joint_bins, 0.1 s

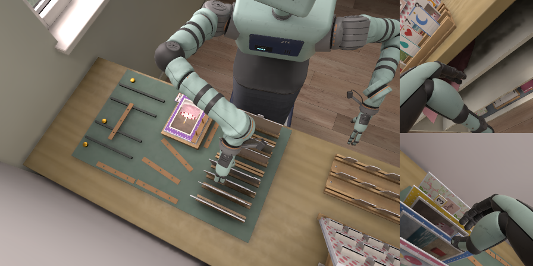R joints 124 44 -95 85 -130 90 -119, 643 -65 971, 2 1 -100, 96 -29 1, 22, tips 13 22 104, 18 57 105, 4 57 106. L joints -35 43 22 142 58 -66 35, 287 384 720, -1 0 -100, -100 0 1, 81, tips 13 10 103, 18 -89 104, 3 -90 105. Torso joints 141. Base. Camera 839 -5 1832, -34 -19 -92, -26 96 -10

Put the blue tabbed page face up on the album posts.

127 127 129 124 130 123 122 70 128 128 128 128 128 128 128 128 128 128 128 128 128 128 128 128 255 128 128 128 128 128 128 128 128 128 128 128 128 128
